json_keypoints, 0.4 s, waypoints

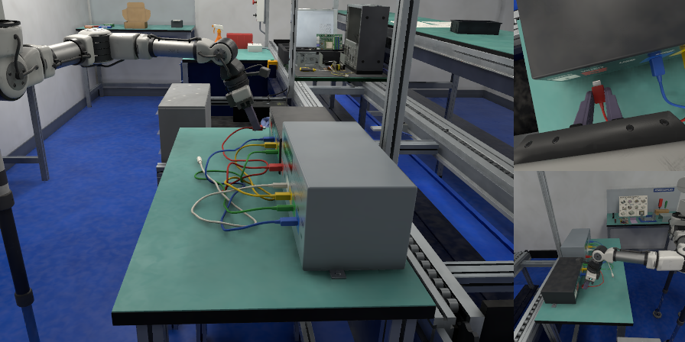R 812 269 60, 40 0 -91, -1 -100 0, 20. Base. Camera 733 -1011 428, 6 93 -37, 100 -6 2
{"arm": {"points": [763.9, 269.5, 170.1, 812.5, 289.0, 60.4, 812.2, 249.1, 60.4]}, "base": [0.0, 0.0, 0.000]}

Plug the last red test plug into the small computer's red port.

{"arm": {"points": [772.7, 269.2, 169.6, 820.3, 278.9, 59.5, 820.3, 258.9, 59.5]}, "base": [0.2, 0.0, 0.000]}
